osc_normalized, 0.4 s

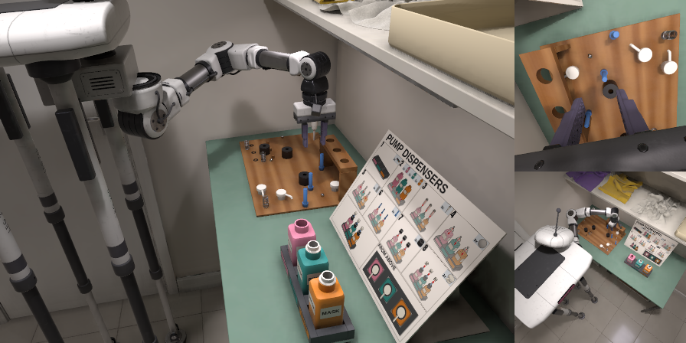R 710 -33 184, 0 0 -100, -100 1 0, 42. Base. Camera 406 -1012 703, 11 85 -52, 98 -17 -6

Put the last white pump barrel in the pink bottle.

[0.177, 0.561, 0.002, 0.000, 0.000, 0.000, 0.23, 0.000, 0.000, 0.000]
